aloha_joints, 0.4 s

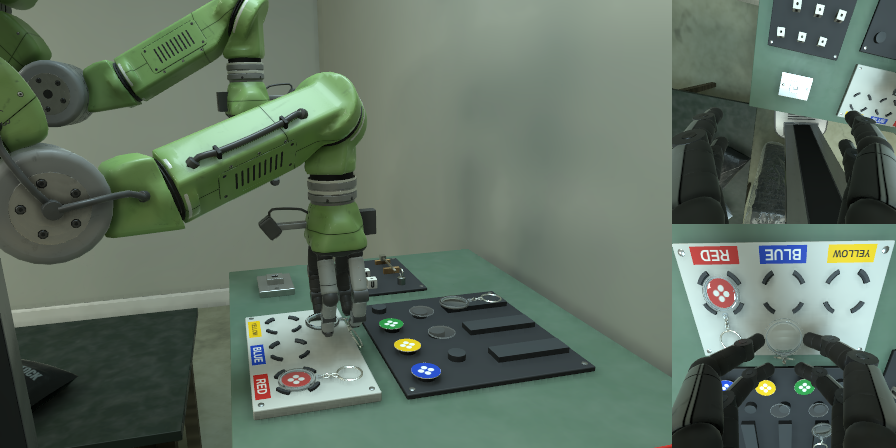R joints -13 -34 46 96 128 137 60, 350 -136 43, 1 0 -100, 16 99 0, 39, tips 19 -27 147, 18 28 146, -18 20 144, -18 -19 145. L joints -10 -66 93 91 105 165 -155, 317 154 192, 0 0 -100, 0 -100 0, 126, tips 18 74 147, 18 -74 147, -18 -74 147, -18 74 147. Torso joints 778. Base. Camera 131 -707 319, 35 90 -25, 93 -37 -3
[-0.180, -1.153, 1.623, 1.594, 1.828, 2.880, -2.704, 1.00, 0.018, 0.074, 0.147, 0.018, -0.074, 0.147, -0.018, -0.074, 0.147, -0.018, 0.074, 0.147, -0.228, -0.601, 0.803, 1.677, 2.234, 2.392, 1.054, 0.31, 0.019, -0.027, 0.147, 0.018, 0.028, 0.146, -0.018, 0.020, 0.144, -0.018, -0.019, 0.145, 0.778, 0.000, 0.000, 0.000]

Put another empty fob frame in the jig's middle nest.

[-0.180, -1.153, 1.622, 1.595, 1.828, 2.880, -2.704, 1.00, 0.018, 0.074, 0.147, 0.018, -0.074, 0.147, -0.018, -0.074, 0.147, -0.018, 0.074, 0.147, -0.296, -0.676, 0.681, 1.795, 2.327, 2.260, 1.213, 0.20, 0.019, -0.021, 0.145, 0.018, 0.020, 0.144, -0.018, 0.020, 0.145, -0.018, -0.019, 0.145, 0.778, 0.000, 0.000, 0.000]
